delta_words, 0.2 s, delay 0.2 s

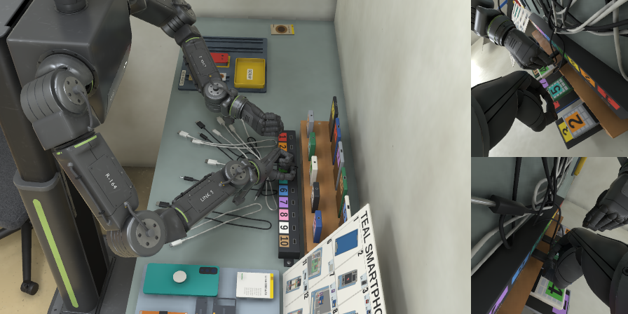R 161 1050 993, 94 33 -4, 5 0 100, 0, tips 14 34 90, 16 45 91, 5 37 54, -8 33 49, -18 34 44. L 136 1004 1119, 98 14 13, -13 -1 99, 0, tips 14 -33 90, 16 -42 91, 6 -37 57, -9 -35 51, -18 -34 46. Base. Camera 1109, 0 71 71, 100 0 0

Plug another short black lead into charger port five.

R down 3 near 1 tipaway 0t505524478i507474475m500501499r499502498l500501499 L right 1 near 1 tipaway 0t501498499i500502499m500500500r500500499l501500499 B500500500
